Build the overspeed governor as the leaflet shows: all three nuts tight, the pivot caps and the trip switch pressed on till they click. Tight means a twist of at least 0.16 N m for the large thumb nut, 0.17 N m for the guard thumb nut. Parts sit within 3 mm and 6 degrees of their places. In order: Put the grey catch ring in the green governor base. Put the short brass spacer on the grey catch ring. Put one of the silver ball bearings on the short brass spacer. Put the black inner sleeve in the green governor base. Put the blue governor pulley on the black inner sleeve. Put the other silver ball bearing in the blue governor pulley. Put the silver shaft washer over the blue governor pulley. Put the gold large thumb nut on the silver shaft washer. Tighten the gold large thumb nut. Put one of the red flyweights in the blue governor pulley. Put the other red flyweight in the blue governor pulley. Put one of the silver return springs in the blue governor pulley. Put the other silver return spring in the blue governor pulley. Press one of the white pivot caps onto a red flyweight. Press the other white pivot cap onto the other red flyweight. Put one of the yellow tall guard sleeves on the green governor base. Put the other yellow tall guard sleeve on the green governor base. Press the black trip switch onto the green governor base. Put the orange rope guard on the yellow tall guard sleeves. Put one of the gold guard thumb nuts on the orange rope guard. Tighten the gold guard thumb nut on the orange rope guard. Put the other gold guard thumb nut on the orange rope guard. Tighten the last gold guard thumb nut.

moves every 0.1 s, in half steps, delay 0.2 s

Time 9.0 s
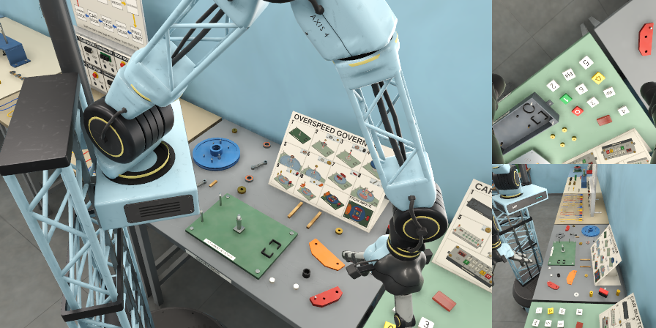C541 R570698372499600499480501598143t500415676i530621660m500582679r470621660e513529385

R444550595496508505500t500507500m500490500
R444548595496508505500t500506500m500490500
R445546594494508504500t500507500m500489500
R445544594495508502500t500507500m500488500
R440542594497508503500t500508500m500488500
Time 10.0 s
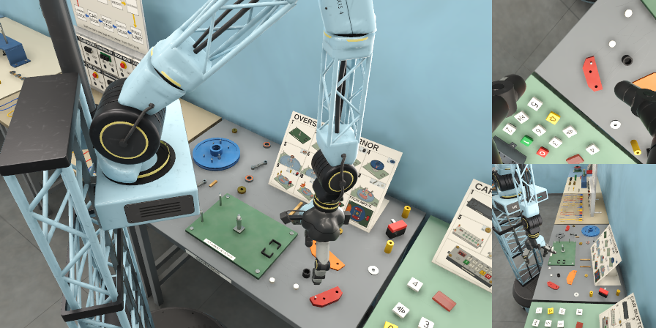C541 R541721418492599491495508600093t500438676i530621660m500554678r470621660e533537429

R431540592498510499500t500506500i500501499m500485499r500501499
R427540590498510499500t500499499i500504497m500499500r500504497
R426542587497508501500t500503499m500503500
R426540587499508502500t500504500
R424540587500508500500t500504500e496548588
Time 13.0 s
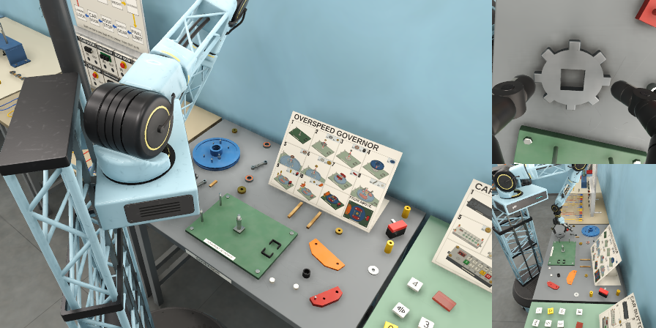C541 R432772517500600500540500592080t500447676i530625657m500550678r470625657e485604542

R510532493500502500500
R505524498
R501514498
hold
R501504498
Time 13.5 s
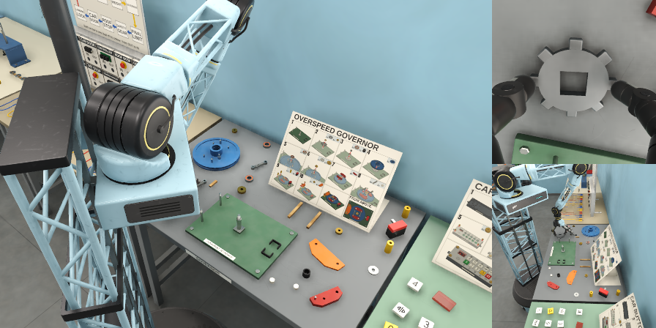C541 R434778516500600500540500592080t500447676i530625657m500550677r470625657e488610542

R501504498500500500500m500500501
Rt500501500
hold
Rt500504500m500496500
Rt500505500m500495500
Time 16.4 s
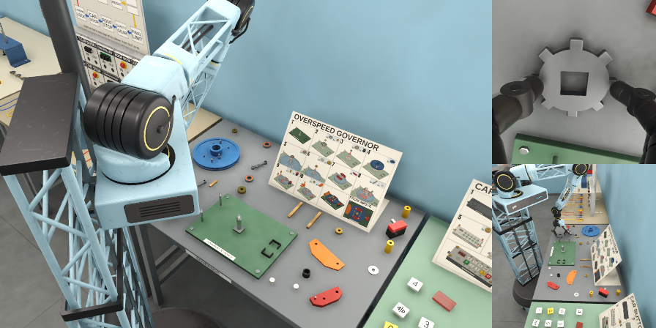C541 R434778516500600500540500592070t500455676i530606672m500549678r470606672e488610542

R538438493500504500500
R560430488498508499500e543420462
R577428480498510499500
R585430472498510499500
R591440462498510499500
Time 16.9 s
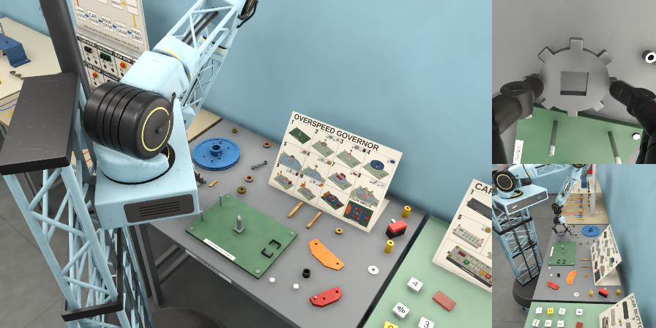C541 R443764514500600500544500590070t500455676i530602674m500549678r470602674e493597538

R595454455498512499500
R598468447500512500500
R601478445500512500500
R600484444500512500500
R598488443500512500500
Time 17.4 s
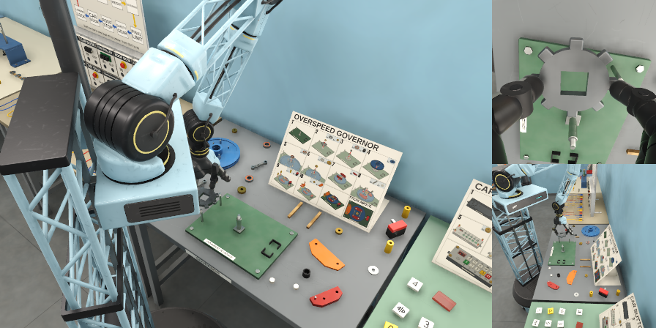C541 R466753504500600500552500585070t500455676i530602674m500549678r470602674e512580521

R594496448500510500500
R588504454501510498500e566496422
R568510465
R546510477500506500500
R521506487
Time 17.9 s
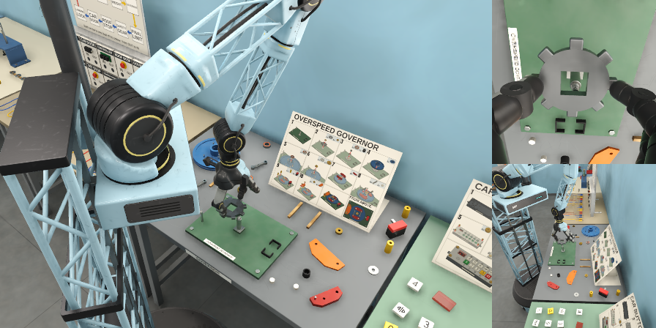C541 R490752491500600500560500580070t500455676i530602674m500549678r470602674e531576500

R509502495
hold
hold
hold
R497518501501500498500
R497542501
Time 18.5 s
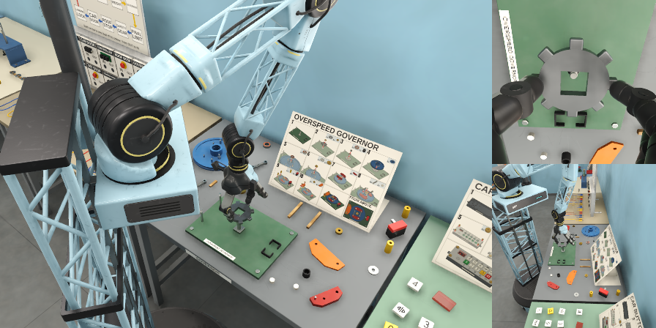C541 R494754489500600500561500579070t500455676i530602674m500549678r470602674e536577495

R497564501
R500570500
R498560499501500498500
R499542497
R500520500
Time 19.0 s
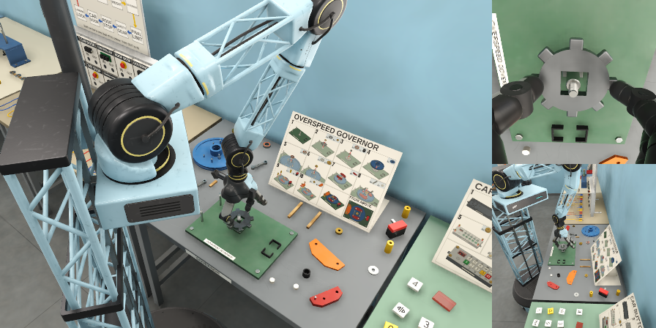C541 R494765489501600500561499579070t500456676i530602674m500549678r470602674e540591497

hold
hold
hold
hold
R501502498
R499508497499498502500
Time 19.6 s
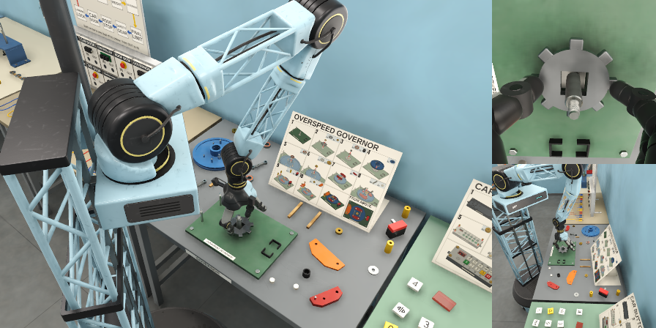C541 R493771489501600501561499579070t500455676i530602674m500549678r470602674e542598498

R499512497
R501510498
R501504498
hold
hold
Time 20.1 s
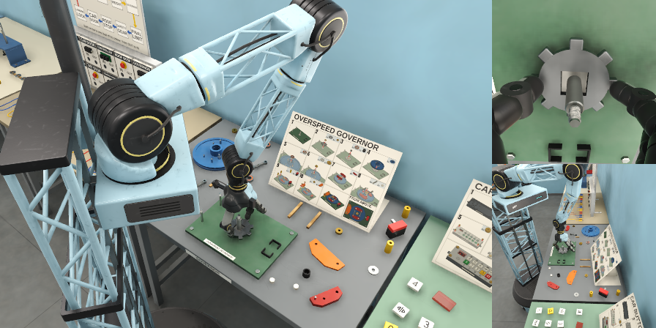C541 R494774489500600500560500580070t500456676i530602674m500549678r470602674e542600498

R500502500
R500506500
hold
hold
hold
R500500500t500522495i500506497m500465492r500506497
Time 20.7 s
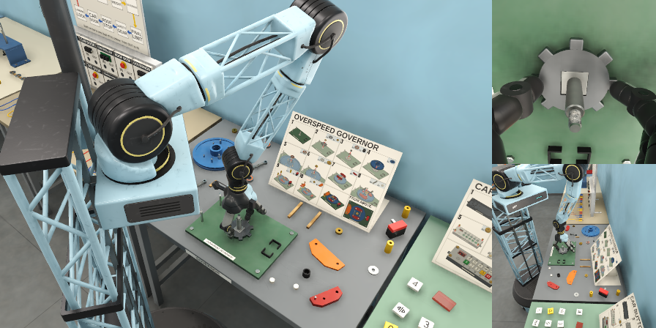C541 R493775489500600500560499580070t500455676i530602674m500549678r470602674e542601498

Rt500516499i500510494m500472496r500510494
Rt500494506i500507496m500494504r500507496
Rt500467505i500511492m500519505r500511492
Rt500454499i500515488m500540499r500515488
Rt500456496m500541497
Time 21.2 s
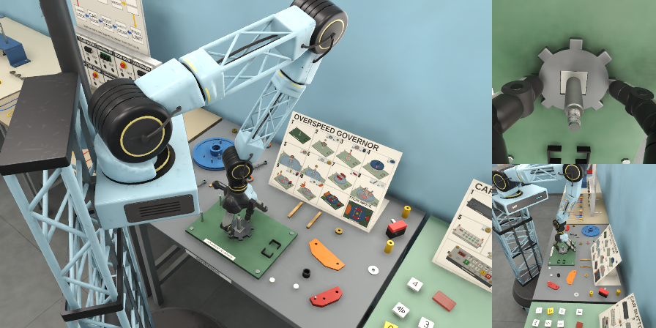C541 R494774489501600501560499580070t500454679i530610669m500548680r470610669e542601498

Rt500477495m500525495
Rt500490496
Rt500494497i500502498
R500496500t500498498i500501499m500499499r500501499
R494486504500502500500t500503499m500495499
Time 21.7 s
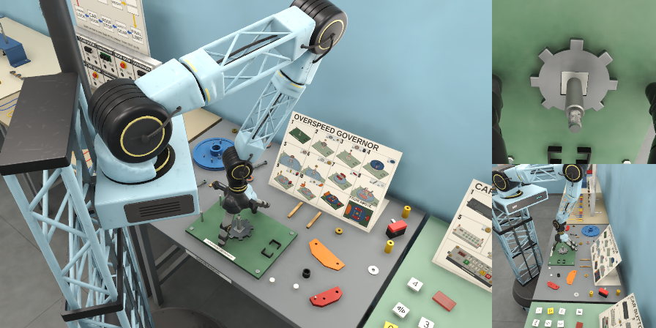C541 R493775489500600500560500580152t500410677i530624658m500589679r470624658e542602498

R487472510500506500500t500508500m500492500e497474497
R477464518500512500500t500510500m500491500e490470502
R466464527499516502500t500511500m500490500e484470511
R461468533499518502500t500509500m500490500e478472521
R458470534499518502500t500507500m500490500e474476523
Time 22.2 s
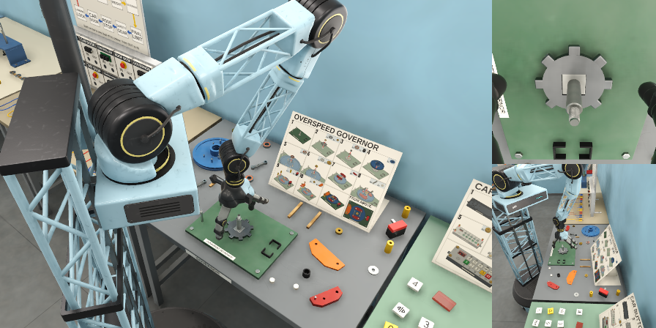C541 R490769491501600500565499576139t500417676i530623658m500580678r470623658e541597498

R462472536500520500500t500506500m500490500e473476525
R464474536500520500500t500506499m500489500e474478523
R463476538499518502500t500507499m500489500e474478523
R463476538499518502500t500508499m500489500e472478523
R464478541502518501500t500508500m500488500e472482523
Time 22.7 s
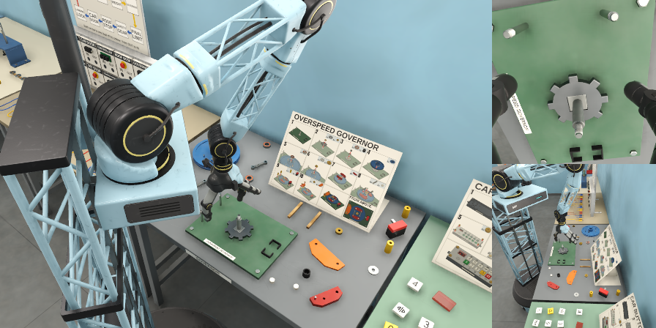C541 R481762500500600499577500564112t500428676i530623658m500563678r470623658e535591504

R465486539502520501500t500508500m500488500e474490523
R465490539500518500500t500509500m500488495e476496524
R465494539500518500500t500509500m500489490e479502523
R464498541500518500500t500510500m500489486e478504525
R464502541500520500500t500509500m500490487
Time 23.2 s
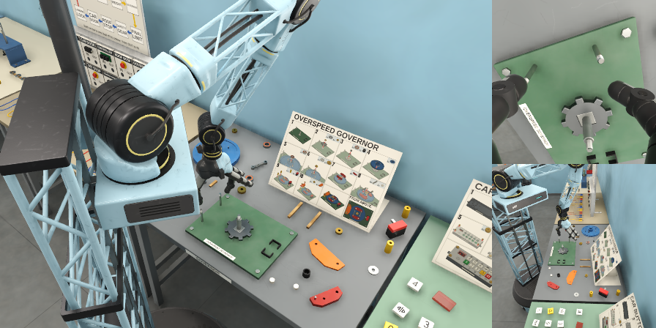C541 R472758510500600499586501551082t500439676i530623658m500545676r470623658e528588510

R464506541500520500500t500509498m500490491
R464506541500518500500t500510493m500490496
R464506541502518501500t500511488m500494499
R464508541502518501500t500511485m500495500
R465510539500520500500t500510488m500496500
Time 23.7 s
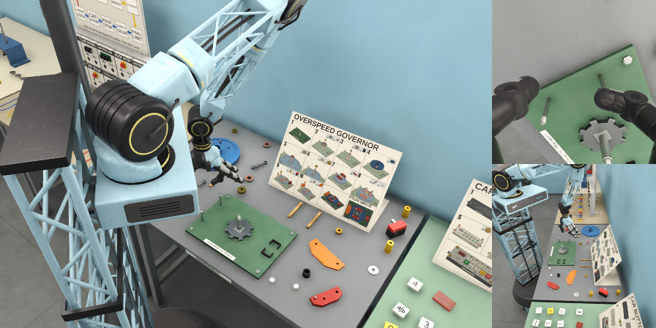C541 R463759520500600499593501536051t500454672i530623658m500528660r470623658e522590517

R465510539500518500500t500509493
R463510538500518500500t500508497e485528519
R465512539503518499500t500507500e487530518
R463512538502520501500t500506501e485528519
R464512541502520501500t500503500i500501499m500498499r500501499e483528519
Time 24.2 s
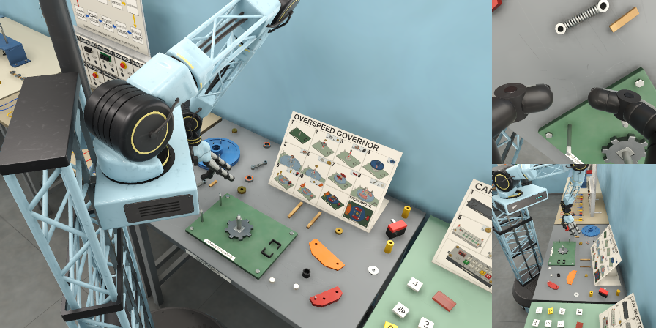C541 R454761530500600499598500519031t500469657i530623658m500524660r470623658e517595522

R464512541500520500500t500504499i500499501m500495498r500499500e483528519
R465512539500518500500t500502500i500502498m500501500r500502498e480528520
R463512538500518500500m500502501r500504496e478526521
R463512538502518501500r500503497
R463512538502518501500r500505496
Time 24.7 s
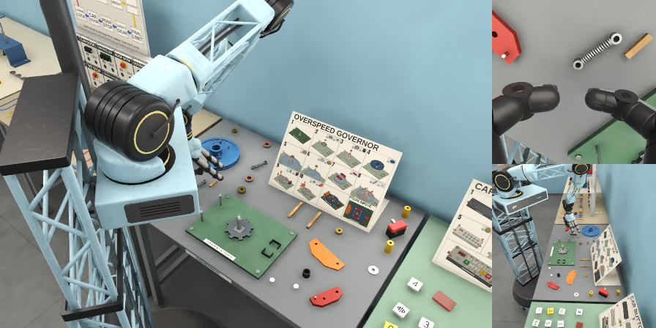C541 R445765540500600499600500502024t500474658i530623659m500522659r470620661e512602528

R464512541503518499500r500503497
R465512539501520498500
R463512538500520500500r500504496
R465512539500518500500r500503497
R465512539502518501500
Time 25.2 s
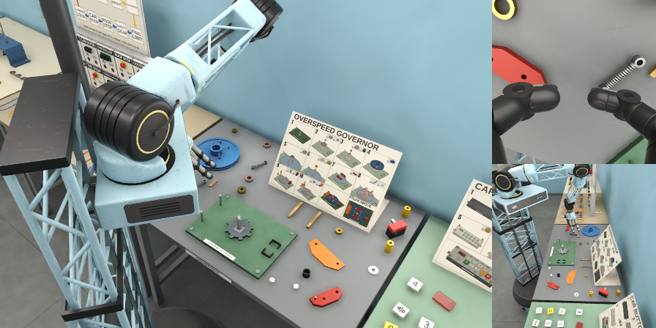C541 R436768550500600500599500486026t500474658i530623659m500523660r470621661e506608533

R465512539502518501500
R465510539502520501500r500503497
R465510539500520500500
R463510538500518500500r500503497
R465510539500518500500r500503497
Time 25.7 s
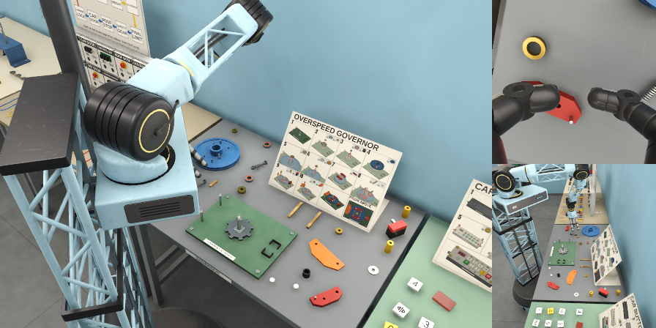C541 R427771560500600500595500469026t500474658i530623659m500523660r470619662e500614537

R466510537502518501500r500503497
R474514530502516501500r500507494
R479516521502510501500
R491512511r500508493
R497504503500502500500r500503497
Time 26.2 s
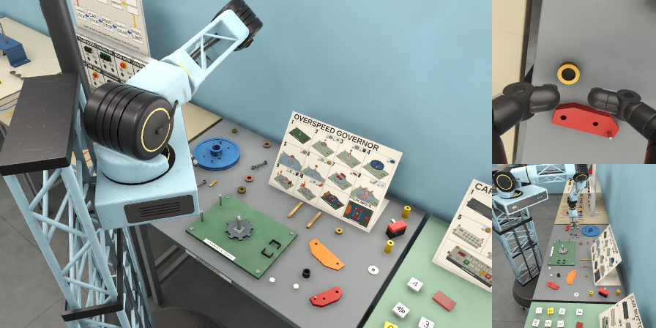C541 R419774569500600500589500455026t500474658i530623659m500523660r470620661e493620541

hold
hold
R500500500
R500510500
R503528499
R503540499503500499500
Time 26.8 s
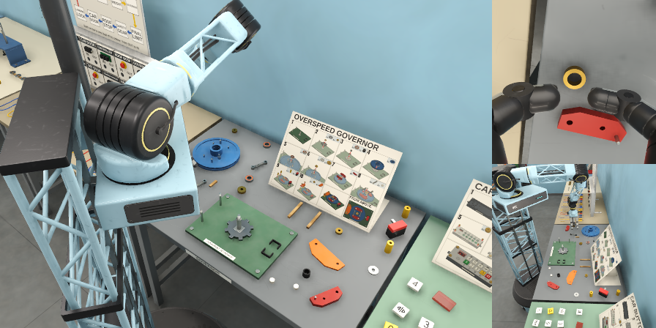C541 R418775570500600500589500454026t500474658i530623659m500523660r470625657e492622541

R503536499
R501524498
hold
R500502500
hold
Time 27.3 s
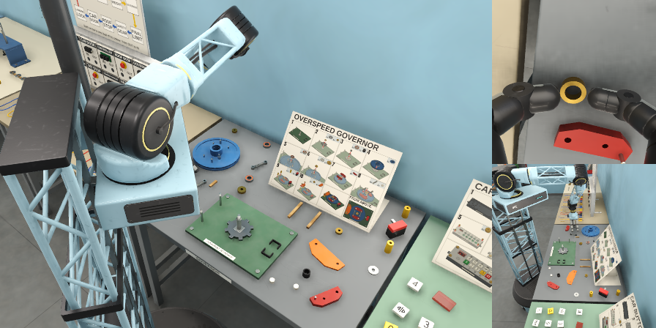C541 R419783570500600500589500454026t500474658i530623659m500523660r470625657e490628542

hold
Rt500504500i500502498m500496500
Rt500505500m500495500
Rm500495500
Rt500504500m500495500
Rt500500499m500497499
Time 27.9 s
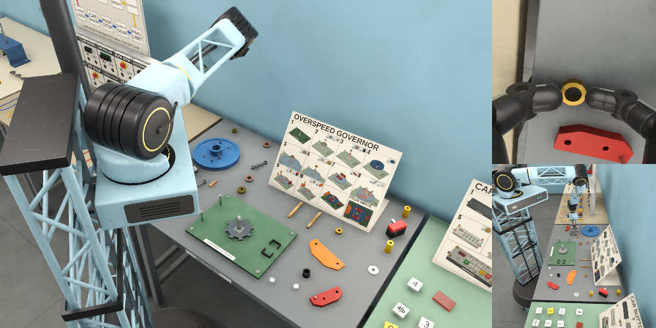C541 R419783570500600501589500454019t500478658i530622659m500520660r470625657e490628542

Rt500503498i500500499m500493496r500495504
Rt500506496i500496503m500488493r500493506
Ri500494505r500493506
Rt500508496i500495504m500488494r500492506
Ri500496503m500487494r500492506
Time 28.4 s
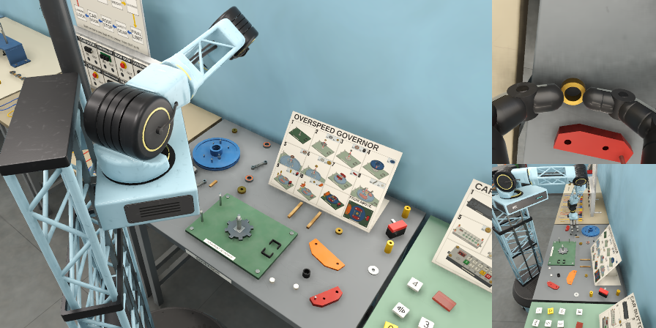C541 R419783570500600501589500454017t500478658i530616664m500519660r470620661e490628542

Rt500509496i500496503r500492506
Ri500496502r500492505
Ri500497502r500492505
R500500500r500492505
R501492498499498502500t500508495i500494504m500486493r500492505
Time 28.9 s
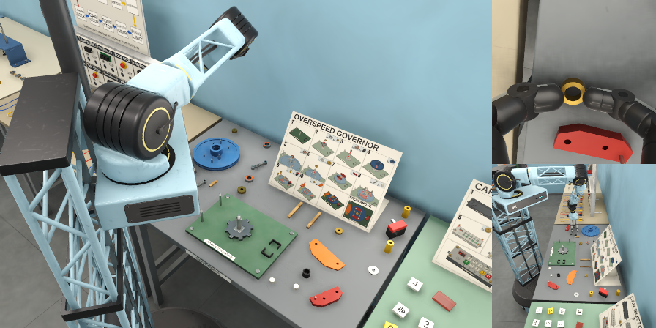C541 R419783570501600501589500454017t500478658i530610669m500519660r470610668e490628542

R504482495499496502500i500496503r500492505
R516472483500492500500r500492504
R529464469500486500500
R549460450500476500500i500502499r500496502
R565458437498470499500r500495502
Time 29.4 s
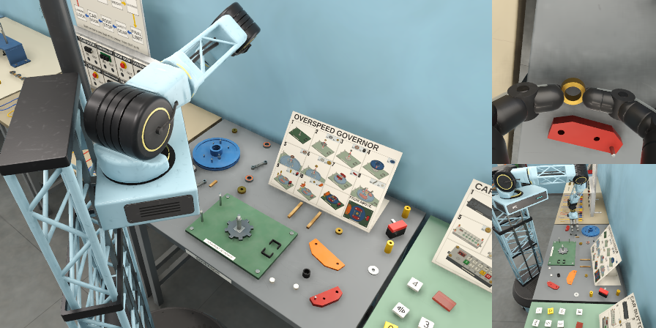C541 R421779568501600500591499458017t500478658i530606672m500518660r470600674e492625541

R574462423498468499500e559446465
R575466420498468499500
R577472416498468499500
R579474417498468499500
R577476416497468501500
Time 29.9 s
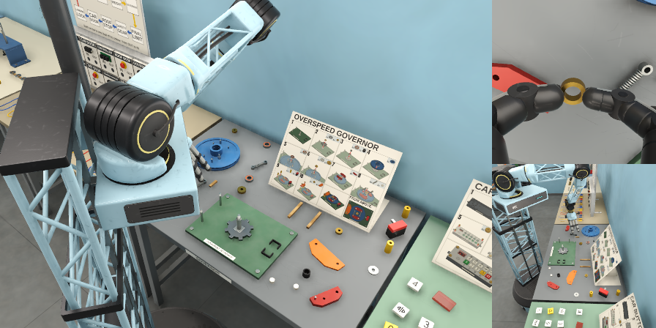C541 R437769551501600501598499483017t500478658i530607671m500518660r470595676e505611534

R579476417497468501500
R578476414498470499500
R576476413498470499500e555462446
R574478413498472499500e553464445
R576480413500472500500
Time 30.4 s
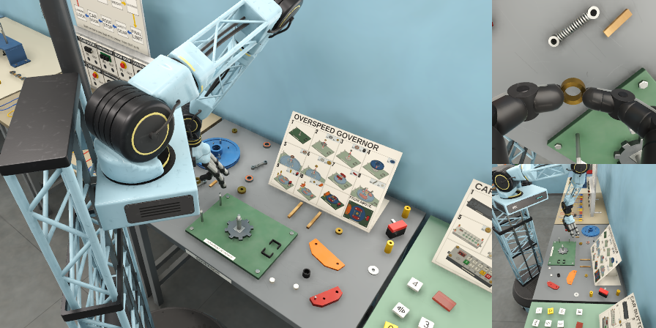C541 R457763530501600500599499510017t500478658i530607671m500518660r470595676e518599523

R574482413499472502500
R576484413497472501500
R579488412498474499500
R580490415498474499500
R576494418498474499500
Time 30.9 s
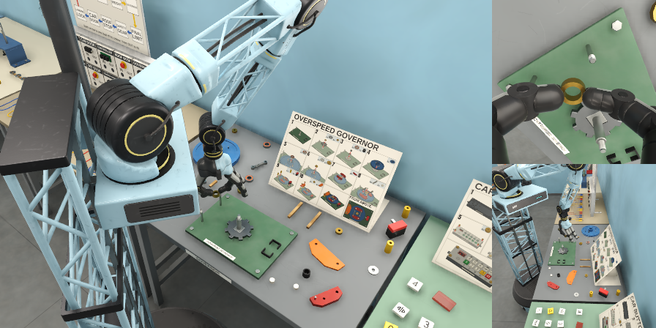C541 R476759508500600500594500535017t500478658i530607671m500518660r470595676e531590507

R569496428498476499500e536480439
R553502445498482499500e531492450
R538504460498490499500t500509495m500487494e522498466
R518504480498494499500e511500485
R508502493e501500498
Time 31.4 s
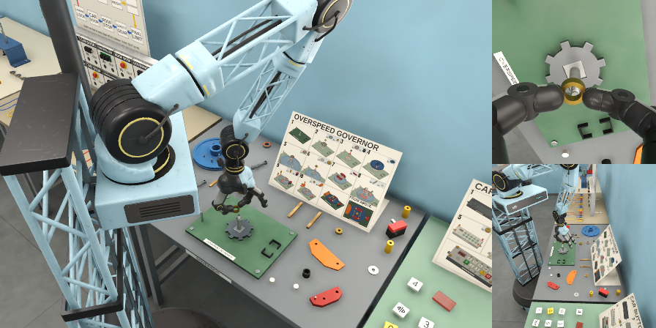C541 R492758491500600500585500552017t500478658i530607671m500518660r470595676e541585492

Re496500505
Re496500505
Re499500502
Re499500502
Re500500500
Re500500500
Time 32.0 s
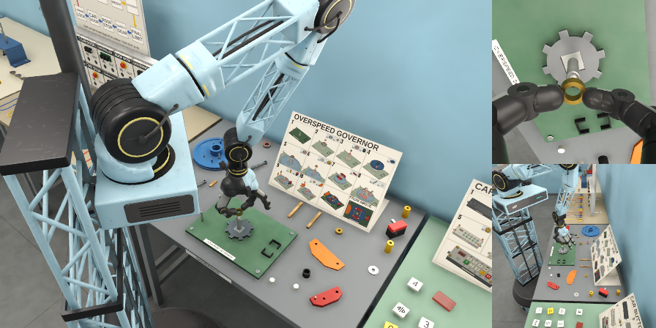C541 R494758489500600499584500554017t500478658i530607671m500518660r470595676e543585490

Re500500500
R501506498 B500500500
R501518498503500499500
R501526498504500500500
R501530498
R501528498
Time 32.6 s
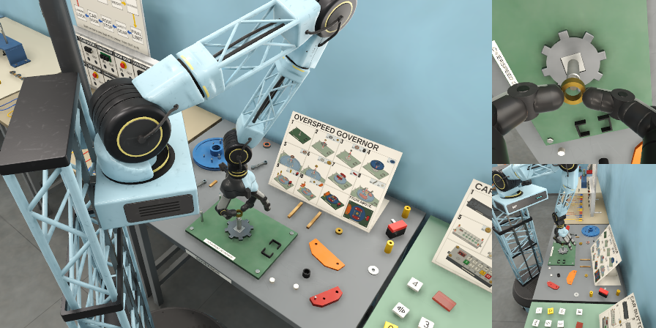C541 R494761489500600500584499554017t500478658i530607671m500518660r470595676e544587489

R498524499
R500516500
hold
hold
hold
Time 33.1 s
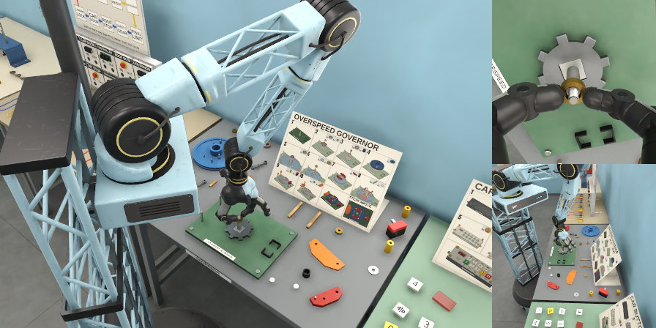C541 R494766489500600501584499554017t500478658i530607671m500518660r470595676e547595488

R500514500
R500530500
R500544500
R498546499
R499540497
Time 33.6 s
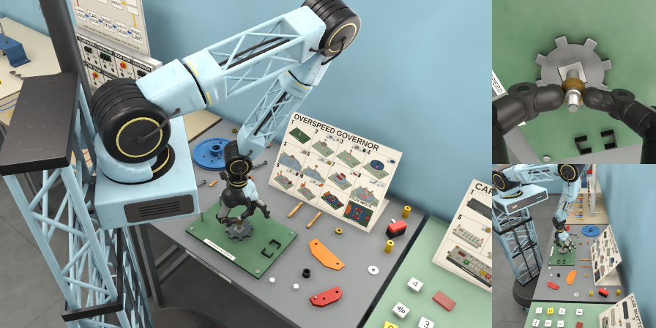C541 R494770489500600501584499554017t500478658i530607671m500518660r470595676e548598488

R501528498
R501514498
hold
hold
hold
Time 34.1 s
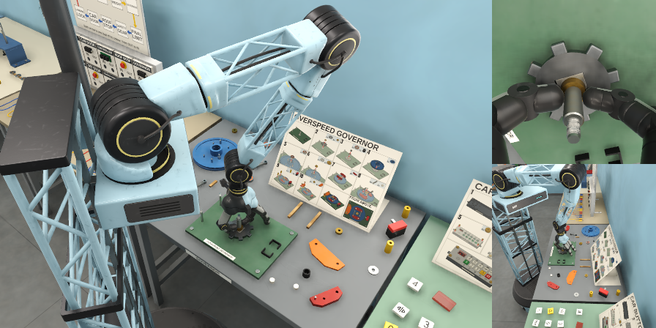C541 R494777489500600501584499554017t500478658i530607671m500519660r470595676e549607489

Rt500504497i500501500m500493497
Rt500500501m500499500
Rt500499500m500501500
Rt500499500i500500501
Rt500498500i500500501m500502500
Rt500498500i500499501m500502500
Rt500496500m500505500
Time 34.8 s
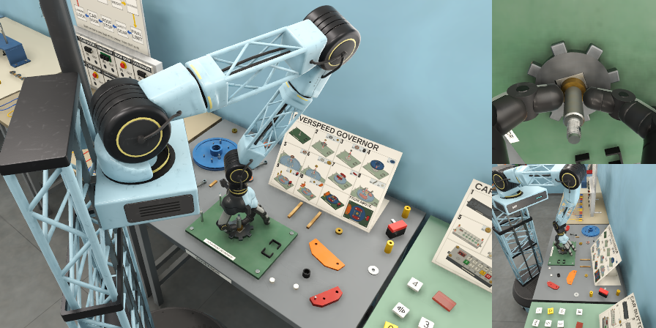C541 R494777489500600501584499554018t500478658i530607671m500519660r470595676e549607489

Rm500504500
Rt500498500i500509494r500514493
Ri500509493r500517491
Ri500509494r500517490
Ri500509492r500516489
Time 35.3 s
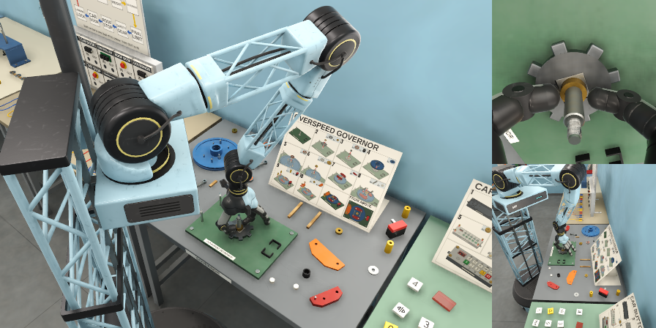C541 R494778489500600501584499554026t500474658i530607671m500524660r470595676e549607489

Ri500510492r500514490
Ri500508493r500510492
hold
R499496502t500499500m500502500r500503497
R498480505500496500500t500497500m500503500
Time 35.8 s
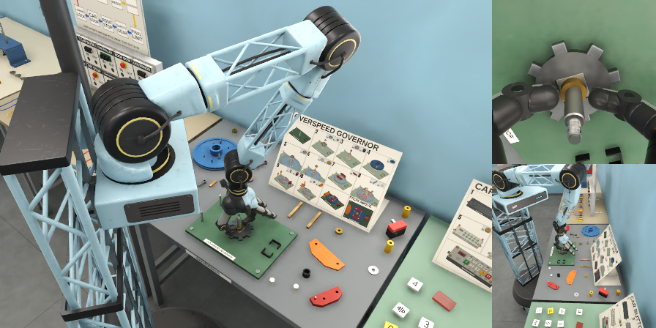C541 R494778489500600501584499554027t500474658i530624658m500524660r470622659e549607489

R497466516501490498500i500503497m500503500
R493474550502474496500i500503497e458458556
R490494585502458496500i500503497e427468594
R498504611502446496500i500503497e406468611
R513504618502444496500i500503497
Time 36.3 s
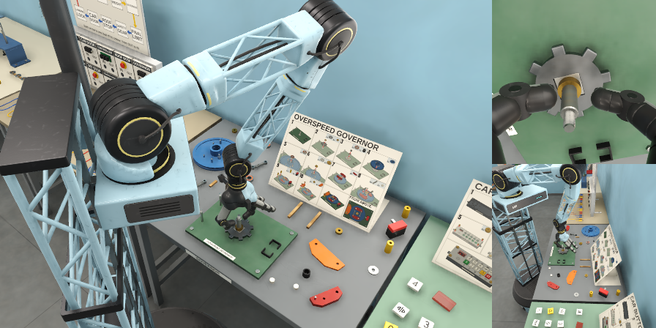C541 R493773493501600502580498560032t500471658i530619662m500527660r470622659e545601494

R524498618502444495500i500503497
R528498618502446495500
R528498620502446495500i500505496
R528498618501446494500i500506495
R526496617501446492500
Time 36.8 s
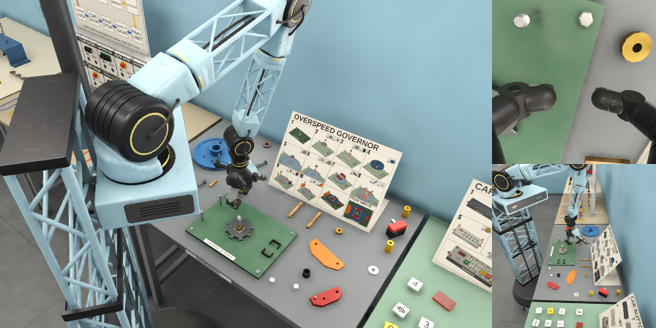C541 R497774521503600505543494590033t500471658i530615665m500527660r470622659e521592519

R526496619501446492500i500505496
R526498617501446492500i500505496
R529498616501446492500i500505496
R527498615501448492500i500503497
R528498618501448492500
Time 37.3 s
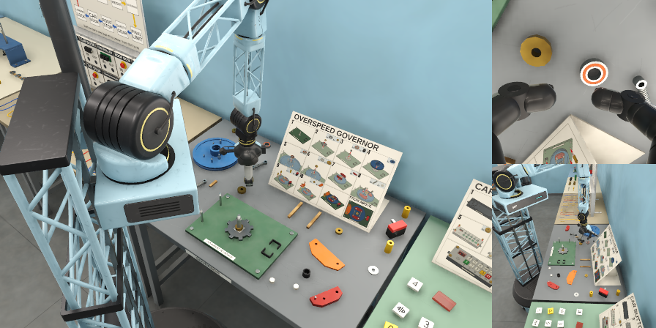C541 R503774551505600508496492600033t500471658i530621660m500527660r470622659e497590534

R529500616500446491500i500502498
R532500615500446491500
R533500613500446491500
R534498614502446490500
R535496608502448490500e496540509
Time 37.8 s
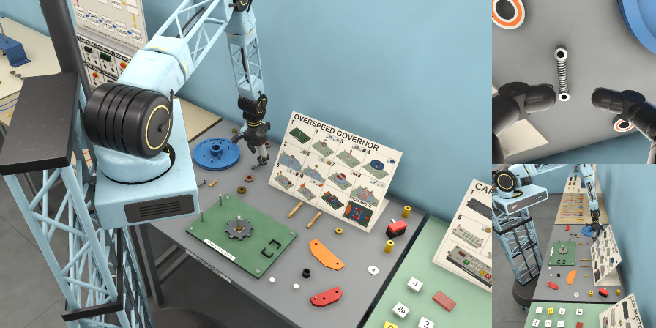C541 R510774577507599510455494589033t500471658i530624657m500527660r470622659e486596540

R535494599502452490500
R526500575501462492500
R518510548501476494500
R509508524501488498500
R503504508
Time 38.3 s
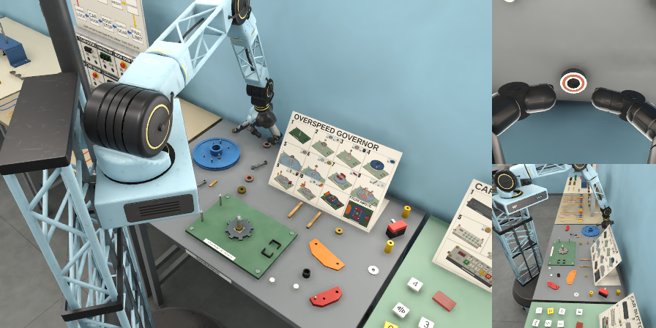C541 R519774606509599514418499558033t500471658i530625657m500527660r470622659e486607543

hold
hold
hold
R501520498
R503540497
